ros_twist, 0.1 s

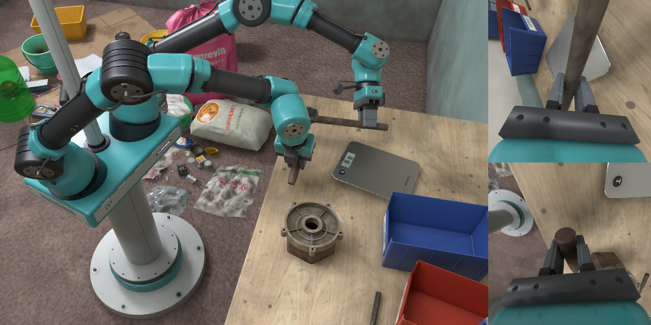R 667 106 113, 6 20 -98, 98 17 10, 24. L 779 350 96, 37 -72 -59, -44 43 -79, 21. Camera 966 -640 1016, -35 56 -75, 86 50 -3

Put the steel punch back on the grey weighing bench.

right_twist: {linear: {x: -0.001, y: -0.002, z: -0.138}, angular: {x: -0.66, y: 0.02, z: 0.19}}
right_gripper: {position: 0.000}
left_twist: {linear: {x: 0.013, y: 0.121, z: -0.043}, angular: {x: 0.45, y: -0.53, z: -0.18}}
left_gripper: {position: 0.000}
